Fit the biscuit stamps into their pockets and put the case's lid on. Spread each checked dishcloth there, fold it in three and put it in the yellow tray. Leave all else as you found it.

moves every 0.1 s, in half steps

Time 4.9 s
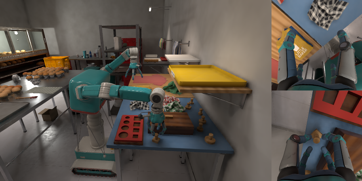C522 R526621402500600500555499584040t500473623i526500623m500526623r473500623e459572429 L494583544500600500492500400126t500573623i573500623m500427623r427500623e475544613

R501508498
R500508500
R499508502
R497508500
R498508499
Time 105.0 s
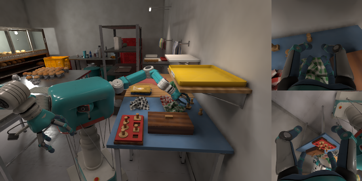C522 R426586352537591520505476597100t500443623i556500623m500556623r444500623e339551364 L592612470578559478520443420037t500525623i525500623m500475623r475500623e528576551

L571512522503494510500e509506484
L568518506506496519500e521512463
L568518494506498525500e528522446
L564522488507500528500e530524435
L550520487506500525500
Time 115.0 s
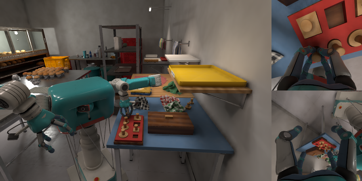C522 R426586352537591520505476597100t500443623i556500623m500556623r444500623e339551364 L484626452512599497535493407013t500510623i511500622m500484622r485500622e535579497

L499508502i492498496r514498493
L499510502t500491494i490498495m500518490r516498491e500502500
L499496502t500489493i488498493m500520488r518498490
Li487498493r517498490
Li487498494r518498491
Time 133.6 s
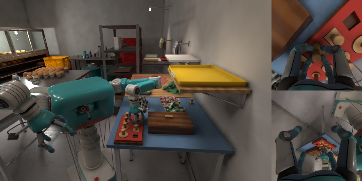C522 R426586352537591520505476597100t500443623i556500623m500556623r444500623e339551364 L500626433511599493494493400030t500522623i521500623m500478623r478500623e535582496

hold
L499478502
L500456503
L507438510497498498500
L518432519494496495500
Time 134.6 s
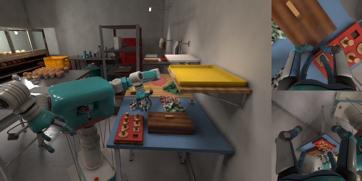C522 R426586352537591520505476597100t500443623i556500623m500556623r444500623e339551364 L516609447530592475501473404031t500522623i522500623m500478623r478500623e536574519

L561488559480488480500
L564494558483490482500
L565496560488492483500
L567498561491492486500
L566500562491492486500
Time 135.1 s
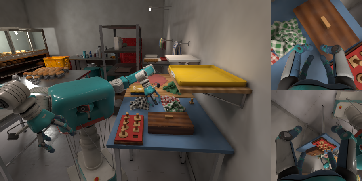C522 R426586352537591520505476597100t500443623i556500623m500556623r444500623e339551364 L535608463546582467505460408031t500522623i522500623m500478623r478500623e527571548

L566500562489494484500
L567500561489494484500
L567500561489492484500e436480564
L567500561489492484500e438484556
L567500561489492484500
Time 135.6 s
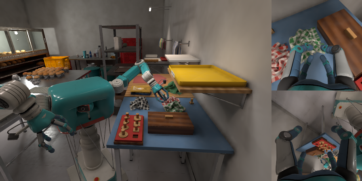C522 R426586352537591520505476597100t500443623i556500623m500556623r444500623e339551364 L554609479560570462504450413031t500522623i522500623m500478623r478500623e510565569

L567502561491492486500
L568502559491494486500
L569502558491496488500
L571504556496500495500
L573504553502506501500
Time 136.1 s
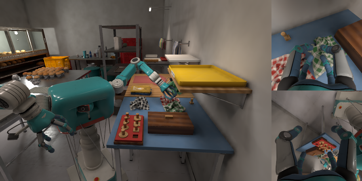C522 R426586352537591520505476597100t500443623i556500623m500556623r444500623e339551364 L573610495567563460502445416031t500522623i522500623m500478623r478500623e499562575

L574504551504508505500e507504498
L577506551504508505500e516512495
L575506550504508505500e523514493
L575506550504508505500e527518491
L574504548504508505500e532522487
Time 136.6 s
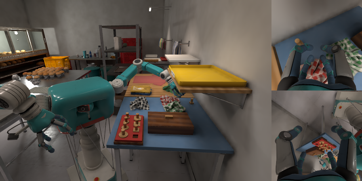C522 R426586352537591520505476597100t500443623i556500623m500556623r444500623e339551364 L594612508560567457498447415031t500522623i522500623m500478623r478500623e503564574

L573508546505510506500
L568512536510510510500
L562516524515508516500
L555518514519508522500
L551520509520510523500
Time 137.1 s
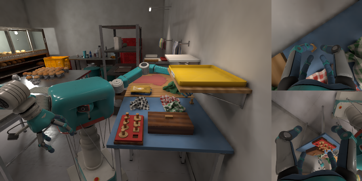C522 R426586352537591520505476597100t500443623i556500623m500556623r444500623e339551364 L611617515545580461498458409031t500522623i522500623m500478623r478500623e518571563

L540516507517508518500
L528510506512504511500
L514502505505500506500
hold
hold
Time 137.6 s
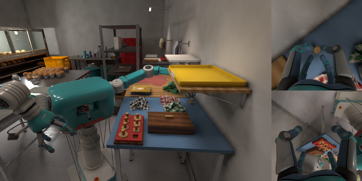C522 R426586352537591520505476597100t500443623i556500623m500556623r444500623e339551364 L616620516537586466498464407031t500522623i522500623m500478623r478500623e526575552

L499496502501500498500
hold
hold
L502502501502500501500
L503510500504500505500
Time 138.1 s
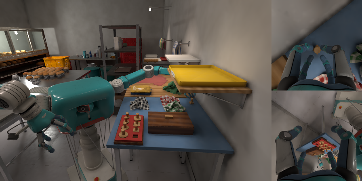C522 R426586352537591520505476597100t500443623i556500623m500556623r444500623e339551364 L617620516537587467498465406031t500522623i522500623m500478623r478500623e527575552

L504518495507500508500
L505522496508500509500
L505524496510500510500
L505524496510500510500
L502518497507500508500
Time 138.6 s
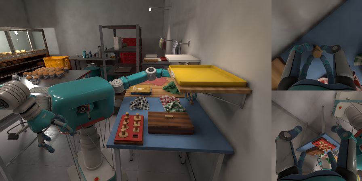C522 R426586352537591520505476597100t500443623i556500623m500556623r444500623e339551364 L618627515529592474501473404031t500522623i522500623m500478623r478500623e531579544

L501510498505500506500
L500504500
L500500500
hold
hold
Lt500494500i495500500m500504500r505500500
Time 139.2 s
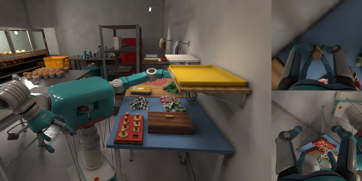C522 R426586352537591520505476597100t500443623i556500623m500556623r444500623e339551364 L618629515526593476501475403030t500522623i522500623m500478623r478500623e533580541

hold
Lt500494500i495500500m500504500r505500500
Lt500494500i495500500m500505500r505500500
Lt500494500i495500500m500505500r505500500
Lt500498500i495500500m500501500r506500500
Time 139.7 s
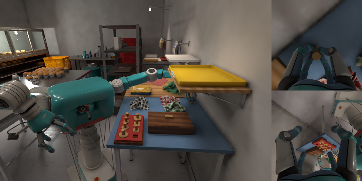C522 R426586352537591520505476597100t500443623i556500623m500556623r444500623e339551364 L618629515527593476501475403018t500513624i515500624m500483624r484500624e533580541

Lt500496498i495500498m500505498r505500498
Lt500491494i488500493m500513493r512500493
Lt500487492i483500489m500518490r517500489
Lt500492495i488500493m500515492r513500492
Lr513500493
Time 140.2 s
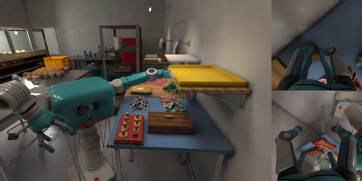C522 R426586352537591520505476597100t500443623i556500623m500556623r444500623e339551364 L618629515527593476501475403013t500511622i512500622m500484623r487500622e533580541

Li488500494m500515492
Lt500492496m500516492r514500493
Li487499493
Li487499493r515499492
Li487499493r515499492
Lt500491496i486499493m500517491r515499492
Li486499492r516499491
Lt500491495i485499492m500518490r516499491
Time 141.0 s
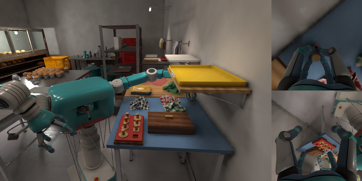C522 R426586352537591520505476597100t500443623i556500623m500556623r444500623e339551364 L618629515527593476501475403013t500511622i512500622m500484623r487500622e533580541

L499492502497500498500i485499492r517499491
L496484505493498492500t500490494i485499491m500519489r517499490
L491472506488498486500i484499491r517499490
L482460507481498478500i484499491m500520489r518499490
L478454506478496476500i484498491r518498490
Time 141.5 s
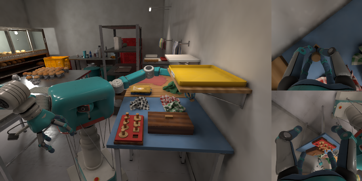C522 R426586352537591520505476597100t500443623i556500623m500556623r444500623e339551364 L616622516539586467499464407013t500510622i512500622m500484622r487500622e527576551

L472456504478492476500i484498490r518498489
L467462500478490476500i484498490r518498489
L465466496481492476500i484498490r518498489
L454470485484494481500i484498491r518498489
L437474470490496490500i484498491m499520488r518498489e454484538
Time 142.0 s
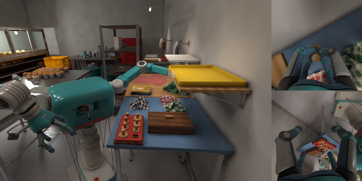C522 R426586352537591520505476597100t500443623i556500623m500556623r444500623e339551364 L606613513557570457497449414013t500510622i512500622m500484622r487500622e513568568

L426480459495498496500i484498491r518498489e460486530
L422486451498498499500i484498491r518498490e467484520
L423492449i484498491m499520489r518498489
L423492449498498499500i484498491m499520489r518498489
L423492449i484497491m499520489r518497489
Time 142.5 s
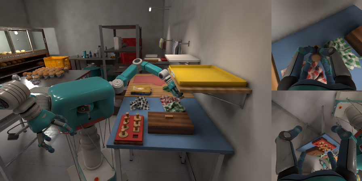C522 R426586352537591520505476597100t500443623i556500623m500556623r444500623e339551364 L585610500560568457498448415013t500510622i512500622m500485622r487500622e503564573

L422492451498498499500i484497491m499520489r518497490
L425492450i484497491m499520489r518497489e492496504
L425492450497498500500i484497491m499520489r518497489e500502500
L427492444499498502500i484497491m499520489r518497489
L432494441504500505500i484497491m499520489r518497489
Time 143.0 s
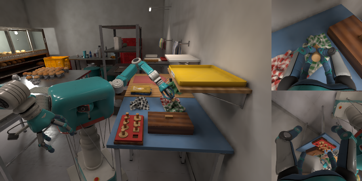C522 R426586352537591520505476597100t500443623i556500623m500556623r444500623e339551364 L565609485560568458499448415013t500510622i512500622m500485622r487500622e502562573

L436494436507504510500i484497491m499520488r518497489
L441494432509506512500i484497491m499520488r518497489
L442494431509506512500i484497491m499520488r518497489
L442494431509504512500i484497491m499520489r518497489
L442494431510506513500i484497491m499520489r518497489
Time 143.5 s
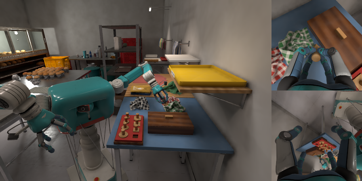C522 R426586352537591520505476597100t500443623i556500623m500556623r444500623e339551364 L548608466551577462500455411013t500510622i512500622m500485622r487500622e518567561

L444496432510506513500i484497491m499520489r518497489
L443496429509506512500t500491495i484497491m499520488r518497489
L442496428509506512500i484497491m499520488r518497489e553524397
L442494431510506513500i484496491m499520488r518497489
L442494431510506513500i484496491m499520488r518497489
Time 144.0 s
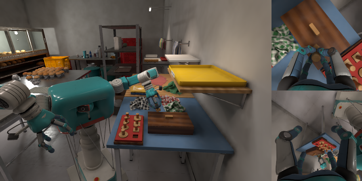C522 R426586352537591520505476597100t500443623i556500623m500556623r444500623e339551364 L532607447539586467500464407013t500510622i512500622m500485622r487500622e534575535

L442496431510506513500i484496491m499520488r519496489
L442498431510506513500i484496491m499520488r519496489
L440500430510506513500i484496491m499520488r519496488
L443502429513506512500i484496491m499520488r519496488
L445504431515506514500i484496491m499520488r519496488
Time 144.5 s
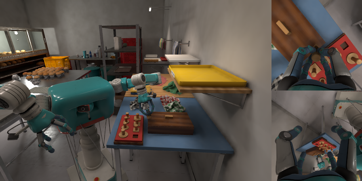C522 R426586352537591520505476597100t500443623i556500623m500556623r444500623e339551364 L516608428526594476498475403013t500510622i512500622m500485622r487500622e536578505

L443504429515508514500i484496491m499520488r519496489e478498403
L443504429514508515500i484496491m499520488r519496489
L443504429515508516500i484496491m499520488r519496488e464488412
L448514433516506515500i484496491m499520488r519496488e461484423
L455528441515506514500i484496491m499520488r519496488
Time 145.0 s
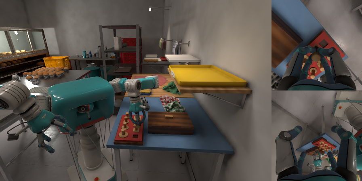C522 R426586352537591520505476597100t500443623i556500623m500556623r444500623e339551364 L501612409511599489494490401013t500510622i512500622m500485622r487500622e527576480

L466540459512504514500i484496491m499520488r519496488
L485544484508502509500i484496491m499520488r519496488
L497532498i485496491m499520488r519496488
Lt500492496i485496491m499520488r519496489
L499500502499500502500i485496491m499520488r519496489
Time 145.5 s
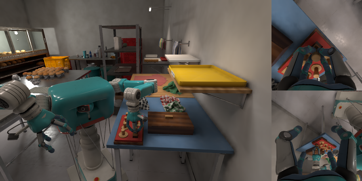C522 R426586352537591520505476597100t500443623i556500623m500556623r444500623e339551364 L498620405505600495493495400013t500511622i512500622m500485622r487500622e524580473

Li484496491m499520488r519496489
L500498503500500500500i485496492m499521488r519496489
Li485496492m499521488r519496489
L499496502i485496492m499520488r519496489
Li484496491m499520488r519496488
L499496502i484496491m499521487r519496488
Li484495491m499521487r519496488
Li484495491m499520488r519496488
Li484495491m499520488r519496488
L499498502i484495491m499520488r519496489
L499500502i484495491m499520488r519496489
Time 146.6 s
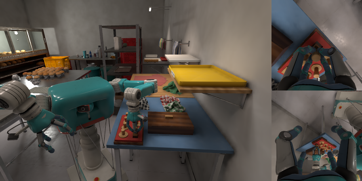C522 R426586352537591520505476597100t500443623i556500623m500556623r444500623e339551364 L498620405505600495493495400013t500511622i512500622m500485622r487500622e524581473

L500504500502502501500i485495491m499520488r519495489
L501506498502506501500i485495492m499520488r519495489
L500508497503506500500i485495491m499520488r519495488
L498508499501504498500i485495491m499520488r519495488
L498506499500504500500i485495492m499520488r519495489
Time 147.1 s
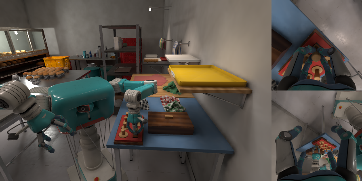C522 R426586352537591520505476597100t500443623i556500623m500556623r444500623e339551364 L498623404504600496489497401013t500511622i512500622m500485622r487500622e524582472

Li485495492m499520488r519495489
Li485495492m499520488r519495489
Li485495491m499520488r519495488
Li485495491m499520488r519495488
Li485495492m499520488r519495489
L499500502i485495492m499521488r519495488
L498504503i485495492m499521488r519495488
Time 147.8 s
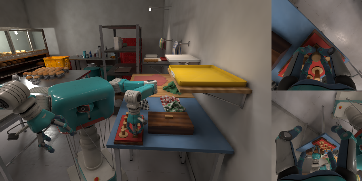C522 R426586352537591520505476597100t500443623i556500623m500556623r444500623e339551364 L498623404504600496488496401013t500511622i512500622m500485622r487500622e524582472

L498506503i485495492m499520488r519495488
L500506503i485495491m499521487r519495488
L500506503i485495491m499521487r519495488
L499508502i485495491m499521487r519495488
L499508502t500492496i485495492m499521488r519495489
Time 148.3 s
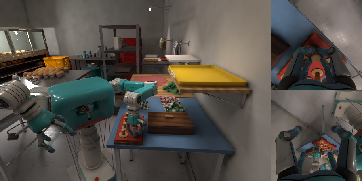C522 R426586352537591520505476597100t500443623i556500623m500556623r444500623e339551364 L498626404504600496488496401013t500511622i512500622m500485622r487500622e524584472

L499508502i486495492m499521488r518495489
L500512500i486495493m499521488r519495489
L500498500500500500500i486495493m499521488r519495489
Li486495493m499521488r518495489
L500498500i485495492m499520488r518495489
